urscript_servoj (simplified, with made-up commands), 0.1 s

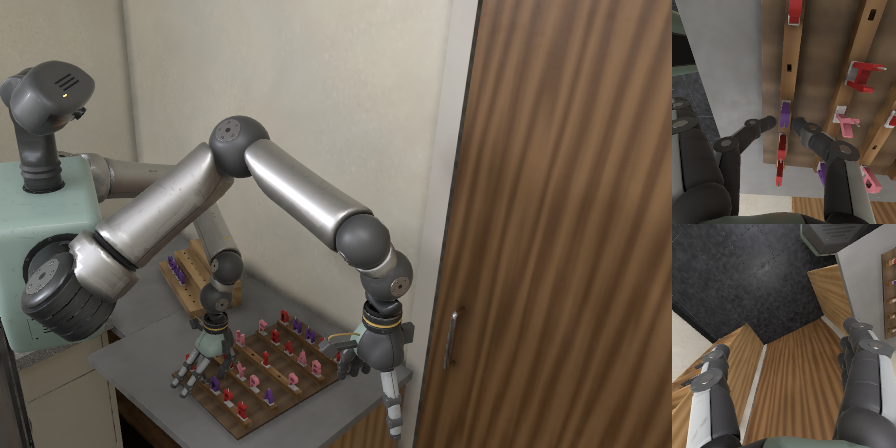R joints 128 -11 112 97 72 35 95, 501 -453 1297, 0 0 -100, 0 100 0, 126, tips 0 -75 145, 23 74 147, 0 74 147, -23 74 147. L joints 74 26 -111 111 -68 -20 13, 363 96 936, -5 -1 -100, 94 34 -5, 17, tips 0 18 145, 23 -101 131, 0 -17 146, -23 -103 129. Torso joints 932. Base. Camera 101 -1130 2006, 38 81 -45, 92 -40 5
right: servoj([2.2325, -0.1885, 1.9525, 1.6952, 1.2480, 0.6116, 1.6607])
right: rq_move(0)
right: set_thumb([0.000, -0.075, 0.145])
right: set_index([0.023, 0.074, 0.147])
right: set_middle([0.000, 0.074, 0.147])
right: set_ring([-0.023, 0.074, 0.147])
left: servoj([1.2965, 0.4595, -1.9324, 1.9358, -1.1911, -0.3473, 0.2193])
left: rq_move(220)
left: set_thumb([0.000, 0.018, 0.145])
left: set_index([0.023, -0.101, 0.131])
left: set_middle([0.000, -0.017, 0.146])
left: set_ring([-0.023, -0.103, 0.129])
set_torso([0.932])
set_base([0.000, 0.000, 0.0000])

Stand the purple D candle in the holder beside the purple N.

left: servoj([1.2861, 0.4587, -1.9368, 1.9226, -1.1795, -0.3543, 0.2061])
left: set_index([0.023, -0.103, 0.129])
left: set_middle([0.000, -0.016, 0.146])
set_base([0.000, 0.000, -0.0003])
